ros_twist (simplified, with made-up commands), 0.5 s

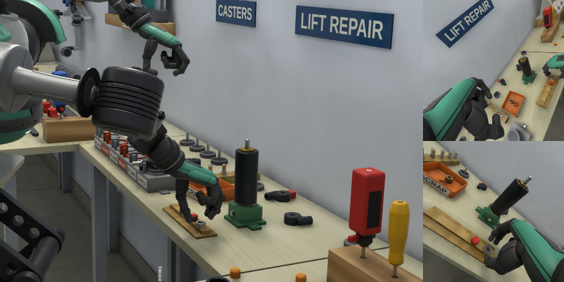R 448 89 44, 9 3 -100, 91 41 9, 31, tips 15 24 124, 24 70 126, 7 69 125, -10 40 66, -22 39 59. L 361 366 293, 4 -10 -99, -99 11 -5, 22, tips 17 -21 107, 17 -72 107, 7 -43 74, -10 -40 66, -21 -39 59. Camera 444 -1297 535, 2 97 -23, 100 -1 2

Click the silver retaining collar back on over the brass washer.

right_twist: {linear: {x: -0.001, y: 0.002, z: -0.025}, angular: {x: 0.01, y: -0.01, z: 0.02}}
right_gripper: {position: 0.031}
right_thumb: {thumb_x: 0.000, thumb_y: 0.000, thumb_z: 0.000}
right_index: {index_x: 0.000, index_y: 0.000, index_z: 0.000}
right_middle: {middle_x: 0.000, middle_y: 0.000, middle_z: 0.000}
right_ring: {ring_x: 0.000, ring_y: 0.000, ring_z: 0.000}
right_little: {little_x: 0.000, little_y: 0.000, little_z: 0.000}
left_twist: {linear: {x: 0.000, y: 0.000, z: 0.000}, angular: {x: 0.00, y: 0.00, z: 0.00}}
left_gripper: {position: 0.022}
left_thumb: {thumb_x: 0.000, thumb_y: 0.000, thumb_z: 0.000}
left_index: {index_x: 0.000, index_y: 0.000, index_z: 0.000}
left_middle: {middle_x: 0.000, middle_y: 0.000, middle_z: 0.000}
left_ring: {ring_x: 0.000, ring_y: 0.000, ring_z: 0.000}
left_little: {little_x: 0.000, little_y: 0.000, little_z: 0.000}
